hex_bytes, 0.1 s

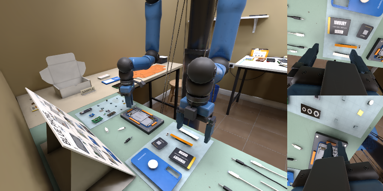R -100 397 676, 1 100 -1, 23 0 97, 18. L 156 350 385, 0 100 0, -71 0 71, 94. Base. Camera 1252, -3 46 89, 100 6 0

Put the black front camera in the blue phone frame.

9208BE7FC8097F1695CEF800800800800800800000800800800
